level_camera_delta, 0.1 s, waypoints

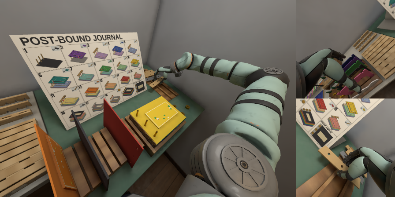R 145 361 537, -8 100 -3, -82 -4 57, 23, tips 13 22 104, 17 57 105, 3 57 105. L -386 178 -73, 0 100 0, 68 0 -73, 81, tips 13 10 103, 18 -89 104, 3 -90 105. Base. Head -44 32. Camera 412, 16 69 71, 98 -22 0

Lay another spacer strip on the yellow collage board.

R486483459499481501486t501518495i500489497m500494498 L500500500500500500500 B500500500
